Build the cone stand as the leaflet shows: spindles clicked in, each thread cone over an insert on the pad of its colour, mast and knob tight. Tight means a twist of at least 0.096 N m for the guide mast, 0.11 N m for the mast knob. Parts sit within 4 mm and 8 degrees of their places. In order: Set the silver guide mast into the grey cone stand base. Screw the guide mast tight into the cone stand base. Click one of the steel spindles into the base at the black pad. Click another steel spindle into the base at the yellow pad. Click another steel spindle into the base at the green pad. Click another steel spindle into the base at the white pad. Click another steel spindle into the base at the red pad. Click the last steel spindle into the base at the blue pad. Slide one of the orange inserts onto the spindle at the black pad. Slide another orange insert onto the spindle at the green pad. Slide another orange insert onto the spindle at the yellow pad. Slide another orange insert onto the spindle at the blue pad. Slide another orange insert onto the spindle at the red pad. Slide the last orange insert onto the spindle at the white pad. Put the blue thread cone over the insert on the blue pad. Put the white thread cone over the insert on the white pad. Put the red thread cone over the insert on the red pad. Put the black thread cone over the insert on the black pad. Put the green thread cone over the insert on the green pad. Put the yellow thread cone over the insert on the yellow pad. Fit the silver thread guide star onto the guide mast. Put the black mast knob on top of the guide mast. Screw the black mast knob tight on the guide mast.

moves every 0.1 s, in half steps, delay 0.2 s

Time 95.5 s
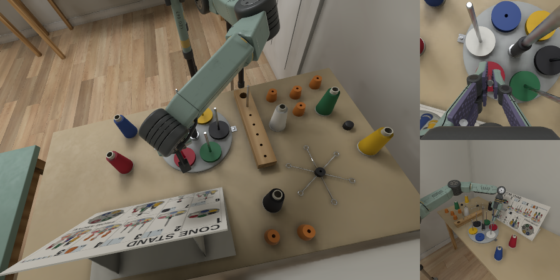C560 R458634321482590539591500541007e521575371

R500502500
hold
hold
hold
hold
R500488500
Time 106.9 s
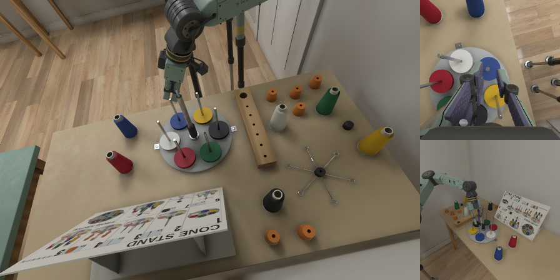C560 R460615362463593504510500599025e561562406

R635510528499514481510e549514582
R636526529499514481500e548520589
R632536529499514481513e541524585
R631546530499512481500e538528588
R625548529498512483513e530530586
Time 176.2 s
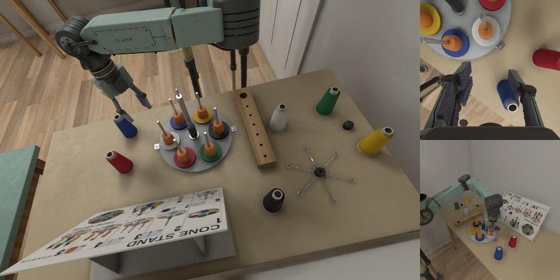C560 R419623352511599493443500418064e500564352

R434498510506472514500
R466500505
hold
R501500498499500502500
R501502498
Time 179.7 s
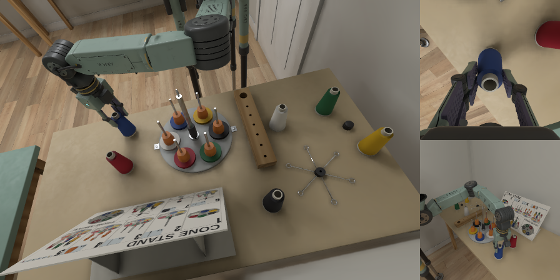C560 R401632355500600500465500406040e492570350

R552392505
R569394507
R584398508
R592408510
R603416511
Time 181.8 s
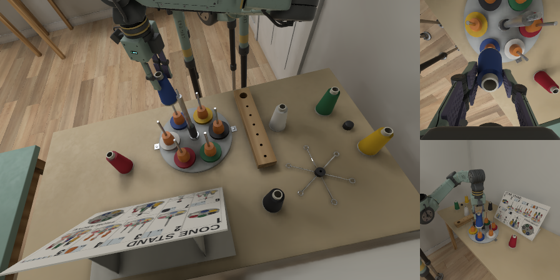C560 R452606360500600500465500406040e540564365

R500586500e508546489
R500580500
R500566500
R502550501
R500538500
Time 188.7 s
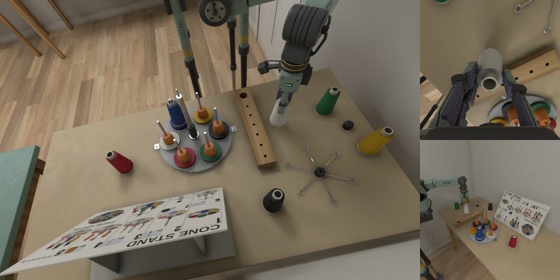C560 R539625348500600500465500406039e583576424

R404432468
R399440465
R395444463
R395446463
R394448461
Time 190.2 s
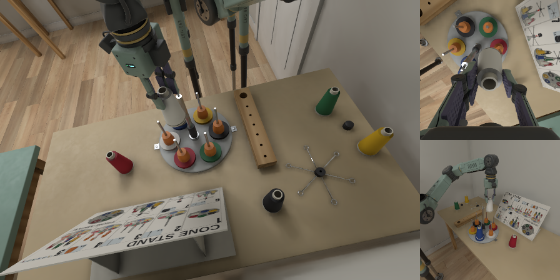C560 R457587331500600500466500406039e533552367

R460554529e486532475
R485546512e501520489
R495534504502502501500
R500516500
hold
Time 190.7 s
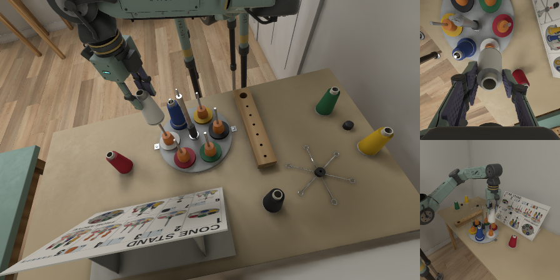C560 R443598339500600500466500406039e529558362

R502500501
hold
R500504500
R500528500
R500556500
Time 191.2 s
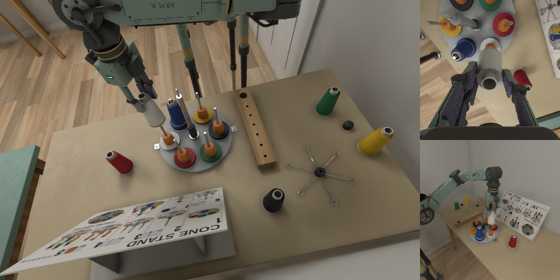C560 R444600339500600501465500406039e529558361

R501574498
R500582500
R502586501
R500584500
R500570500
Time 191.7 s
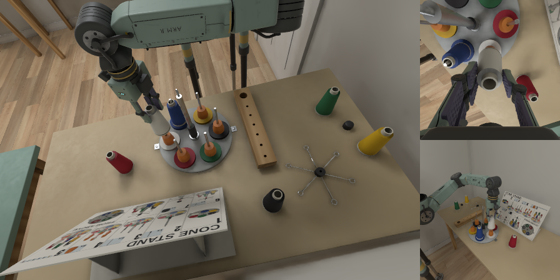C560 R443617339500600501465501406039e531567359

R500552500
R502538501
R500526500
R500514500
hold
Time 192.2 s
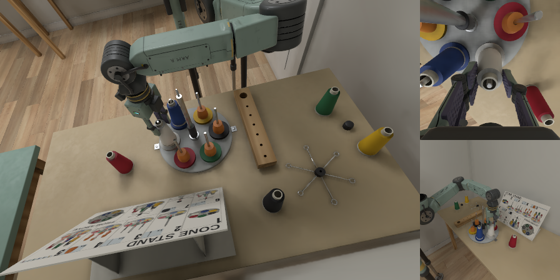C560 R444632339500600501465501406039e532573357

hold
R500502500500500500516
hold
hold
hold
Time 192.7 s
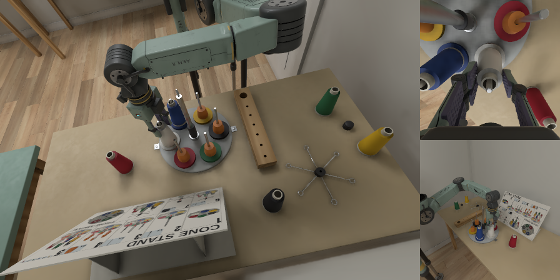C560 R444633339500600501465501406044e532573357

hold
hold
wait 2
R500488500
R500474500
R500460500
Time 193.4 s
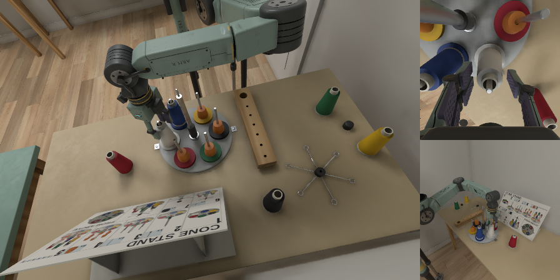C560 R444633339500600501465501406056e532573357

R498450499500498500500
R484436492500488500500
R464430483498474499503
R433442469498458499500
R408464456500448500505
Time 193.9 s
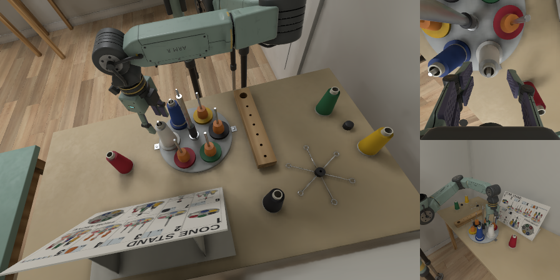C560 R442620338500600500470500404056e528565358

R393494446500444500500
R391516445500444500500
R397532446500446500500
R411536451497452501500
R428532460497462501500
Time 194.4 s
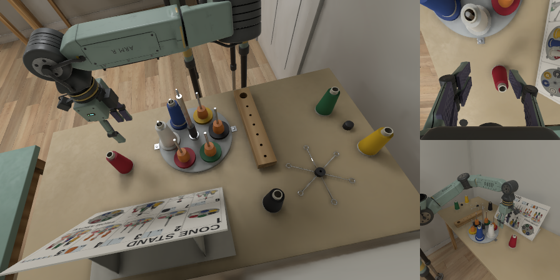C560 R417615326500600501517501401062e499563352

R451522472497474501503
R476514485
hold
hold
R500500500
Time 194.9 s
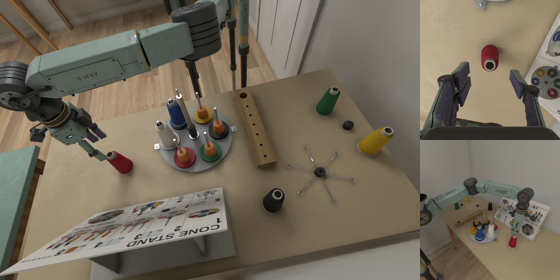C560 R403621318500600501541500409065e486566352

hold
R500500500500498500500
hold
R500502500500500500500
hold
R500504500
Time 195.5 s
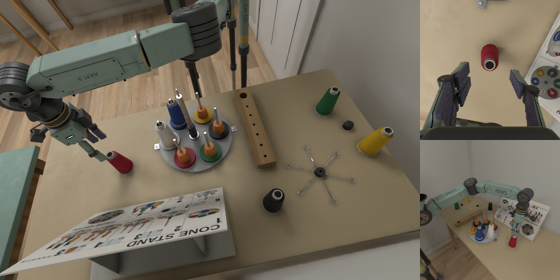C560 R403621318500600500542500409065e487566352

R500524500
R500548500
R500562500
R500562500
R499554502
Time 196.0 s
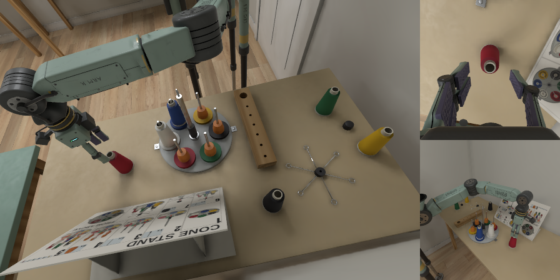C560 R403628318500600500541500409065e487570350

R500544500
R500526500
hold
hold
R500498500500500500460
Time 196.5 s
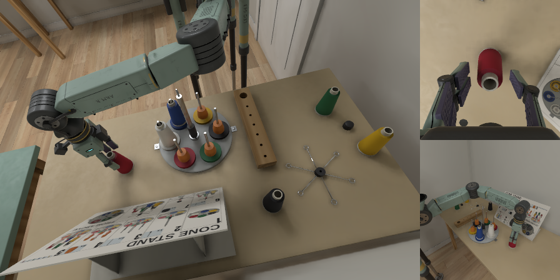C560 R403639318500600500542500409065e488574349

R500500500500500500460
R500500500500500500460
R500500500500500500460
R500500500500500500460
R499500502500500500460
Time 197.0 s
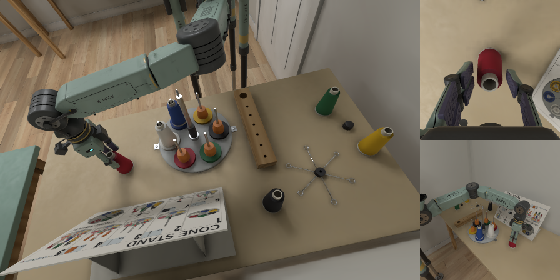C560 R403639318500600500542500409045e488574349

hold
R500500500
hold
hold
R500488500
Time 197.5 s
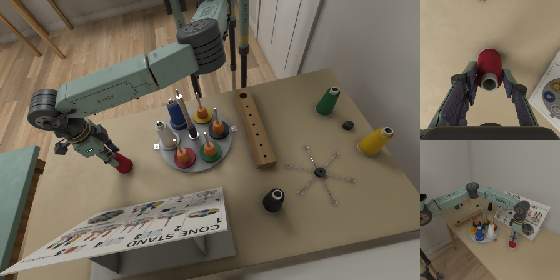C560 R403639318500600500542500409040e488574349

R500476500
R500462500
R502450501
R515424501
R536398501
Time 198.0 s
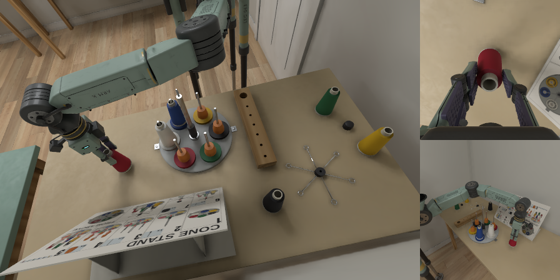C560 R403632318500600500541500409040e488571350

R560388502
R578394502
R591400503e575458521
R601408505e580482515
R610420506
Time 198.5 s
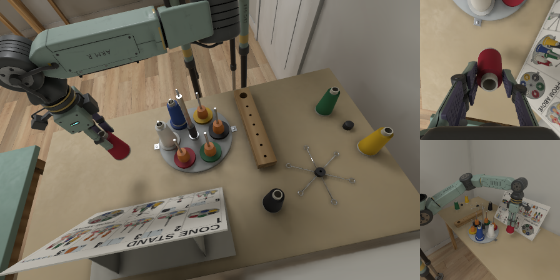C560 R419605319499600500542500409040e501558355

R617434505
R622458505
R622486505
R599522504
R563546504
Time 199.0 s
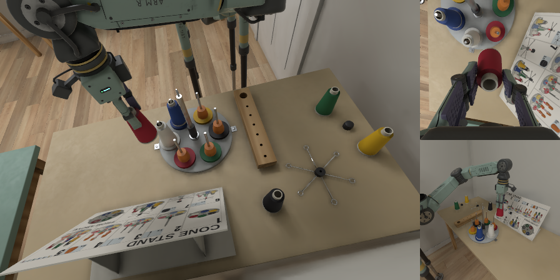C560 R450591320500600499541500409040e526555362

R529548501
R511536501
R502518501
R500506500
hold
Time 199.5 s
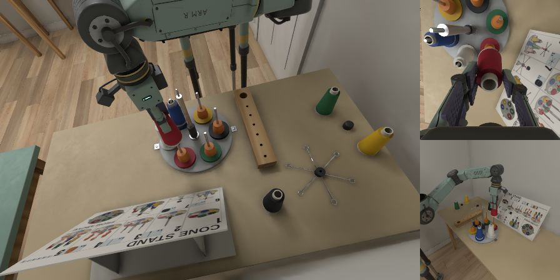C560 R458600321500600500542500409040e535559364

hold
R500528500
R500556500
R500578500
R500582500
R500584500
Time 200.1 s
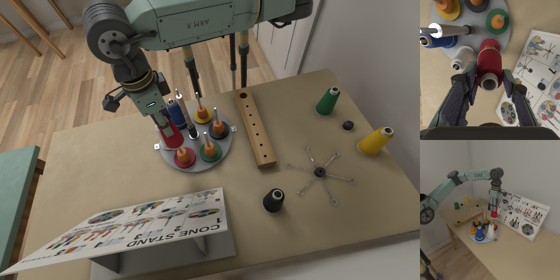C560 R458608321500600500542500409040e537563363

R500580500
R500570500
R500552500
R500534500
R500526500
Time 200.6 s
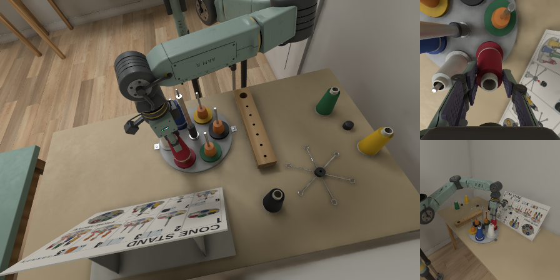C560 R458629321500600500541500409040e539572361

R499514502
hold
hold
hold
R500500500500500500516
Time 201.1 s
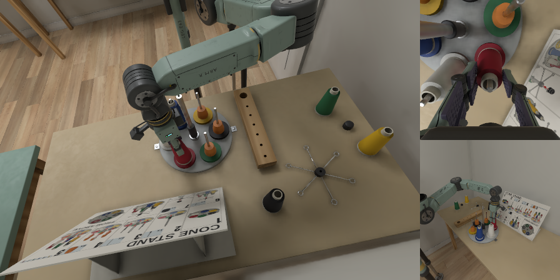C560 R458633321500600500542500409040e539574361

hold
hold
hold
hold
hold
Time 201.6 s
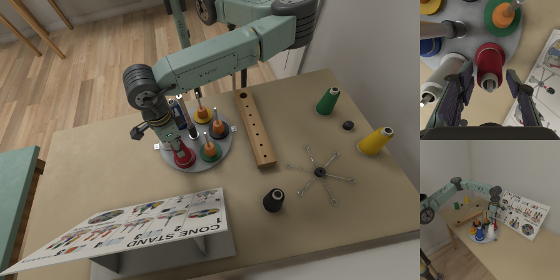C560 R458633321500600500542500409056e539574361

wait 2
R501488498
R501474498
R500460500
R503450499
R519434490
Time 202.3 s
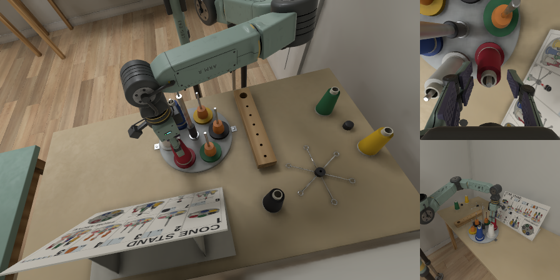C560 R458628321500600500541500409056e539572361

R540424476
R572436457
R598458443500500500503
R614480433
R615496431500500500505
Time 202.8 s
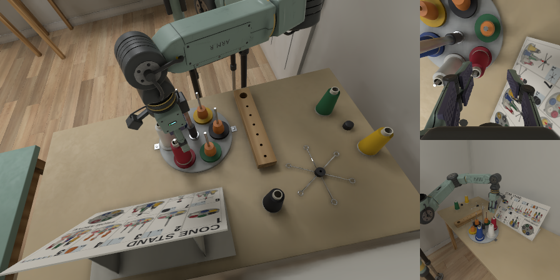C560 R472612312500600500542500409057e544566366

R612510432
R615520431
R615528431
R612530432
R609530433
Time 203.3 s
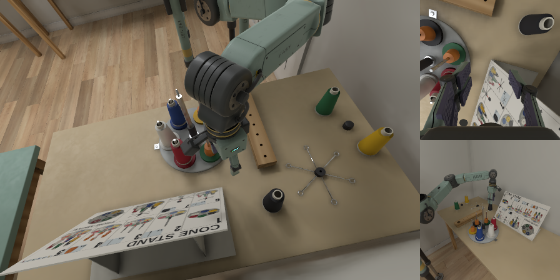C560 R502615295499600501542501409061e550571369

R604528435499500497503
R582524446499500497503
R557518460
R529510479
hold
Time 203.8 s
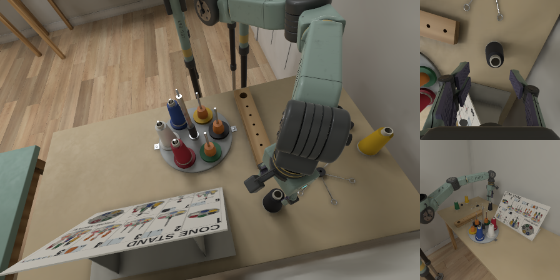C560 R526621280499600501542501409064e548576366

hold
R498500499
R498504499
R495524502
R491546504
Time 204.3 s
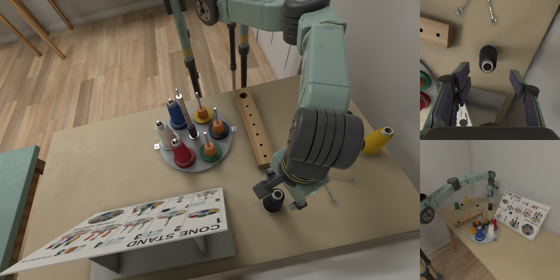C560 R527622279500600500542500409064e548576366

R494560503
R496562503
R499552502
R500542500
R500524500
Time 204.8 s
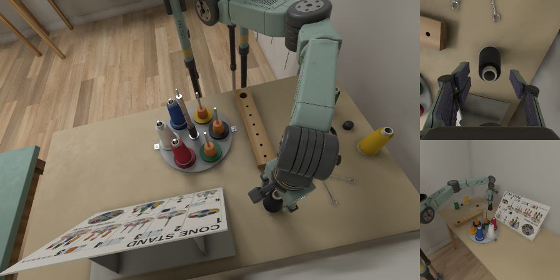C560 R526636280500600500542500409065e550582366

hold
hold
R500500500500500500460
R500500500500500500460
R500500500500500500460
R500500500500500500460
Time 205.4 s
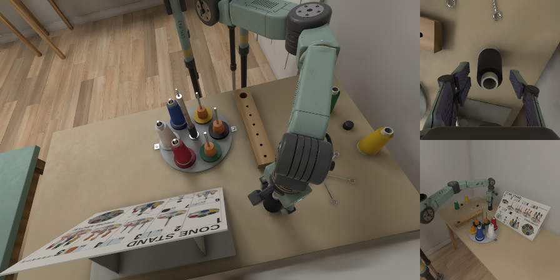C560 R526639280500600500542500409062e551584366

R500500500500500500460
R498500499500500500460
R498500499500500500490
R500500500500500500490
R500500500500500500490
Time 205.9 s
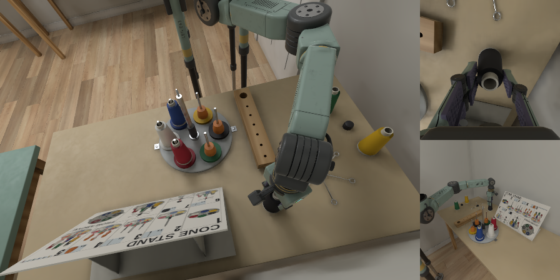C560 R526639280500600500542500409040e551584366

hold
R500500500
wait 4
R500488500
R500476500
R500462500
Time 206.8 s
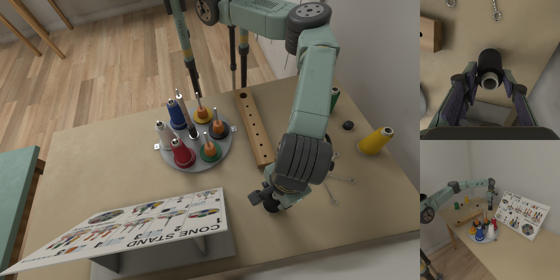C560 R526638280500600500542500409040e551584366

R499450502
R493430514500498500500
R482412531500496500500
R470404552500492500500
R461412570502490501500
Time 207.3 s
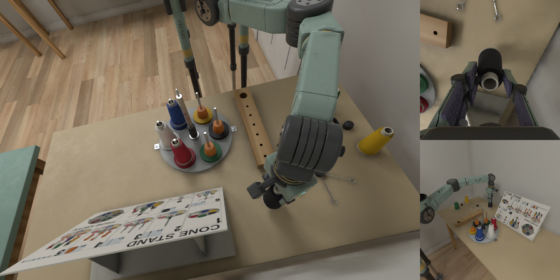C560 R524623283500600500543500410040e551576368

R456422581502490501500e527464539
R453428586502490501500e524466540
R451434589502488501500
R448434595502488501500
R446440594502488501500
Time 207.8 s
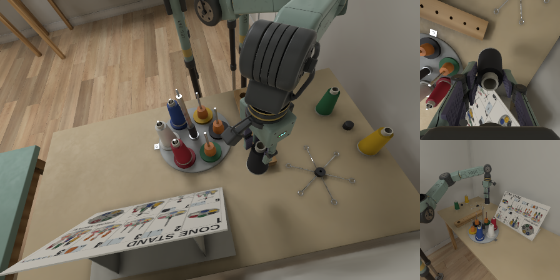C560 R512602304500600500551499414040e557565379

R447448597502490501500
R445456600502490501500
R444464604502490501500
R442486603504490502500
R445510597504490502500
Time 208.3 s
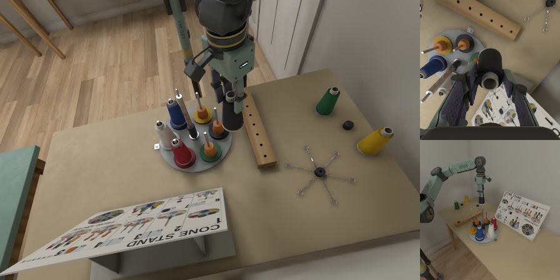C560 R498589329501600499559499419040e560555390

R459536574502492501500
R473550547
R487546520
R497534505
R499518502
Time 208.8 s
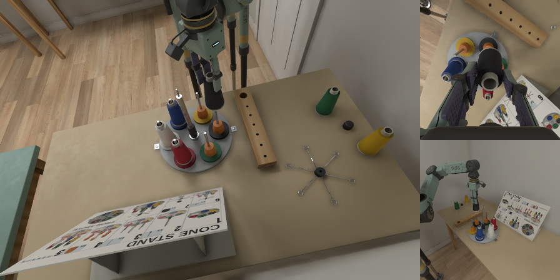C560 R489597346500600500563500423040e563554394

hold
hold
hold
R500528500
R500558500
R500578500
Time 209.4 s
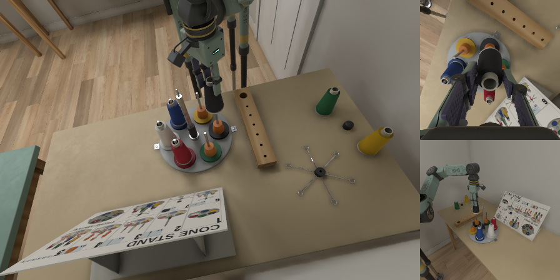C560 R489600346500600500563500423040e564556394

R499584502
R499584502
R500584500
R500570500
R500552500
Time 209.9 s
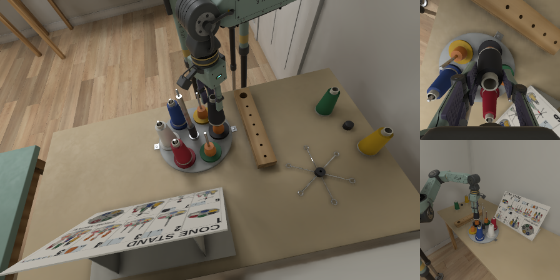C560 R489621346500600500563500423040e567565391

R500534500
R501526503
R500514500
R500504500
hold
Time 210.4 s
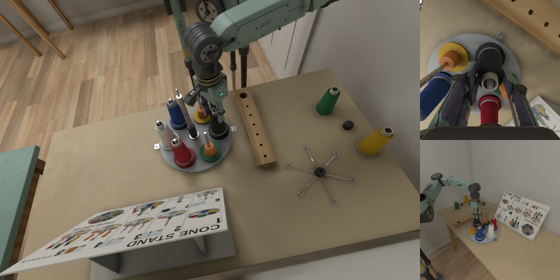C560 R489633346500600500563500423040e568568390

hold
R500502500500500500516
hold
hold
hold
hold
